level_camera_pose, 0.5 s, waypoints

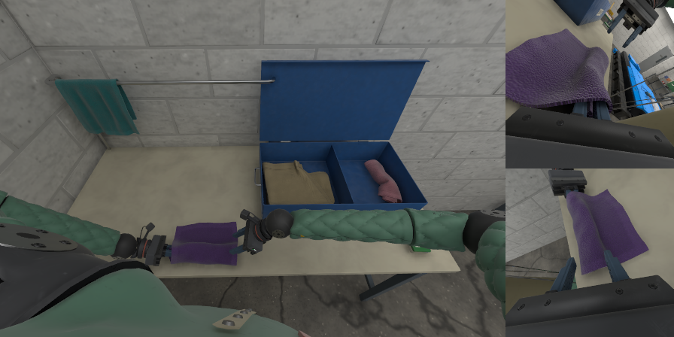R -63 756 299, -71 71 -2, 10 12 99, 53. L -264 826 292, 94 33 2, 18 -47 -86, 10. Base. Head 20 49. Camera 860, 0 76 65, 100 0 0
R484689325429571498510512599053 L434706323594533502518453414010 B500500500 E500500

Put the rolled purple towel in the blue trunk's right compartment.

R471688324456590499503503600075 L434707323594533502518453414007
